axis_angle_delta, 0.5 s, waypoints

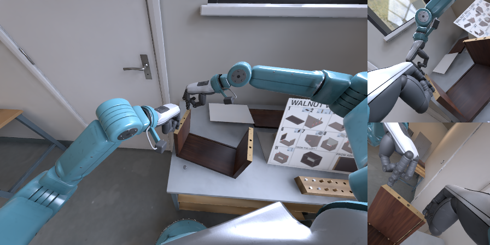R 530 -152 991, 10 26 -96, 57 77 27, 0, tips 21 44 80, 18 48 125, 6 43 74. L 437 -75 992, 13 -24 -96, -66 70 -26, 0, tips 21 -44 80, 17 -48 125, 6 -44 74. Base. Head -16 48. Camera 155 -22 1332, 64 -18 -74, -27 -96 0

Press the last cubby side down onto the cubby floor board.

right position: -0.1 0.1 -0.8; rotation: -0.79 0.49 -0.36 0.5; thumb: 0.0 0.0 0.0; index: 0.0 0.0 0.0; middle: 0.0 0.0 0.0
left position: -0.1 0.1 -1.0; rotation: -0.33 -0.78 -0.53 0.1; thumb: 0.0 0.0 0.0; index: 0.0 0.0 0.0; middle: 0.0 0.1 0.1
base: 0.0 0.0 0.0
head: -0.1 0.0
